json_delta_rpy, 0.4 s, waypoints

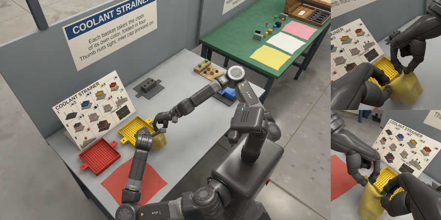R 482 28 129, -4 30 -95, 93 36 7, 0, tips 16 43 122, 23 58 124, 6 58 124, -10 43 56, -22 42 51. L 481 101 125, -4 -30 -95, -94 33 -7, 1, tips 16 -42 122, 24 -57 125, 7 -58 124, -10 -42 56, -22 -42 51. Base. Camera -79 569 1188, 46 -48 -75, -72 -69 0

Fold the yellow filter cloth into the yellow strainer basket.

{"right": {"position": {"x": 23.3, "y": 4.8, "z": -7.6}, "rotation": {"roll": 0.1, "pitch": -0.1, "yaw": 0.0}, "thumb": {"thumb_x": 0.1, "thumb_y": 8.2, "thumb_z": -3.0}, "index": {"index_x": -0.8, "index_y": -5.9, "index_z": -2.0}, "middle": {"middle_x": -0.3, "middle_y": -4.7, "middle_z": -2.1}, "ring": {"ring_x": -0.4, "ring_y": -0.4, "ring_z": -0.5}, "little": {"little_x": 0.6, "little_y": -0.5, "little_z": 0.6}}, "left": {"position": {"x": 23.6, "y": 4.1, "z": -6.6}, "rotation": {"roll": 0.0, "pitch": -0.1, "yaw": 0.0}, "grip": 0.00, "thumb": {"thumb_x": 0.2, "thumb_y": -10.1, "thumb_z": -4.0}, "index": {"index_x": -1.4, "index_y": 7.3, "index_z": -2.7}, "middle": {"middle_x": -0.4, "middle_y": 5.2, "middle_z": -2.3}, "ring": {"ring_x": -0.3, "ring_y": 0.6, "ring_z": 0.6}, "little": {"little_x": 0.7, "little_y": 0.8, "little_z": 0.7}}}
